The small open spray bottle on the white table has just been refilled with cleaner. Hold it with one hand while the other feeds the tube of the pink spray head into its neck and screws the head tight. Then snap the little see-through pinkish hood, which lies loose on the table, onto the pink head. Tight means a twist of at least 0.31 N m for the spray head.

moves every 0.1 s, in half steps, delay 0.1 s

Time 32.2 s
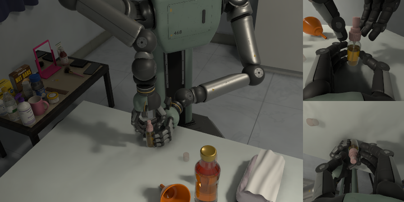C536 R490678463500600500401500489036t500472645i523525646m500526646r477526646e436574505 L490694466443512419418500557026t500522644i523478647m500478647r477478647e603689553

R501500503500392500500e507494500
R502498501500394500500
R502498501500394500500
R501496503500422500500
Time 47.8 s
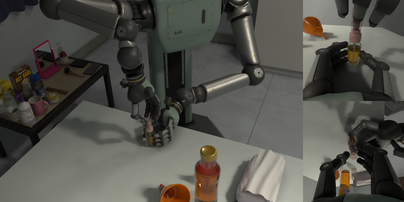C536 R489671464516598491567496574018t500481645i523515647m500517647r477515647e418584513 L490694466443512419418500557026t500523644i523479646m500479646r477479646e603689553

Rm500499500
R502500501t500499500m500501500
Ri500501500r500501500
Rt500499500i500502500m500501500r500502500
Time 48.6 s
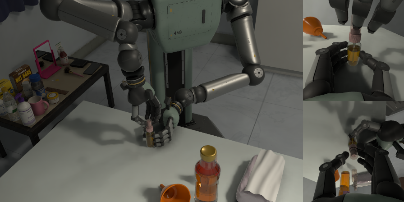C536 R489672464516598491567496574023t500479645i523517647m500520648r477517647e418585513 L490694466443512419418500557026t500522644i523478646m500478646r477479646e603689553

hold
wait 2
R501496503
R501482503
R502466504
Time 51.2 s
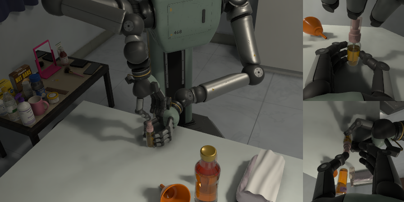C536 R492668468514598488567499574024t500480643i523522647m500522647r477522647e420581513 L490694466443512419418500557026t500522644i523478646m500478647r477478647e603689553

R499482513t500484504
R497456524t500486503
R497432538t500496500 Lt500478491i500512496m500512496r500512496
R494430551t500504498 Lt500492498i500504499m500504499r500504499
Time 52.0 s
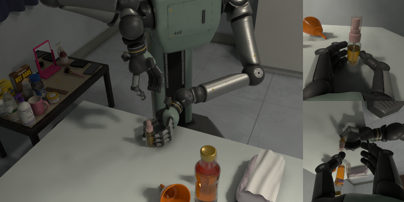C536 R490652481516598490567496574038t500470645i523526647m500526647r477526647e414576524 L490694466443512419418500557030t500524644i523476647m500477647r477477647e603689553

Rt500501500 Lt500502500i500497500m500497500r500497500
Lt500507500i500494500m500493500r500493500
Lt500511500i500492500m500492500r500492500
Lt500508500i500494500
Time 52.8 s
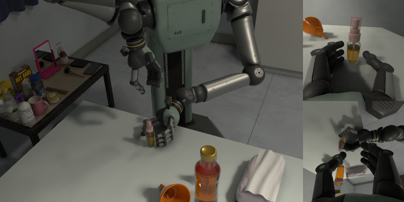C536 R490649483516598491567496574036t500472645i523526647m500526647r477526647e414574527 L491694467443512419418500557048t500533645i523468647m500468647r477468647e604689553

L539484555e544502523
L538478557e543502525
L537474554e540502527
L533474549e534500524
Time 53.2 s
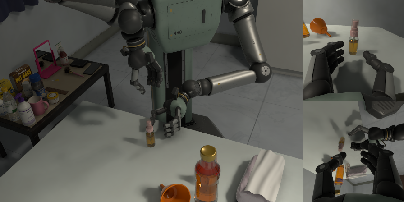C536 R490649483516598491567496574036t500472645i523526647m500526647r477526647e414574527 L499691478443512419418500557048t500534645i523468647m500468647r477468647e613690559

L527478540e526500519
L517486522
hold
hold
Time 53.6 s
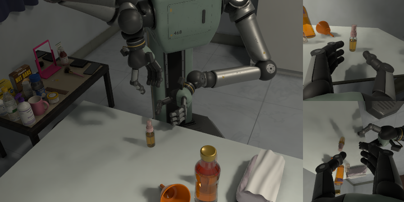C536 R490649483516598491567496574036t500472645i523526647m500526647r477526647e414574527 L504686486443512419418500557048t500534645i523468647m500468647r477468647e619690563

hold
hold
L501498503
hold
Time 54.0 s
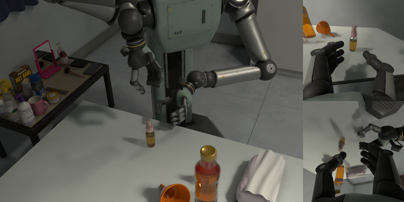C536 R490650483516598491567496574036t500472645i523526647m500526647r477526647e414574527 L504686486443512419418500557048t500534645i523468647m500468647r477468647e619690563

hold
hold
hold
hold
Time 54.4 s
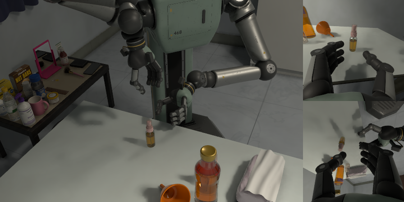C536 R490649483516598491567496574036t500472645i523526647m500526647r477526647e414574527 L504686486443512419418500557048t500534645i523468647m500468647r477468647e619690563

done
